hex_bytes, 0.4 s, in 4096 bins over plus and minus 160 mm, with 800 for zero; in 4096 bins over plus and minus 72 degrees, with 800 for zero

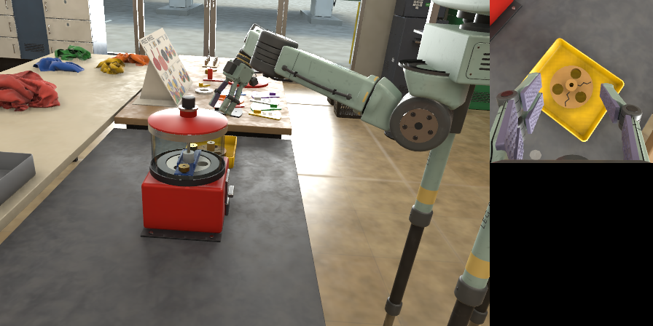R -59 382 1264, -45 84 -30, -56 0 83, 70. Base. Camera 554, 2 42 91, 100 -6 0

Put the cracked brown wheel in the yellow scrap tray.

8067FE7F08008008006AB800800800
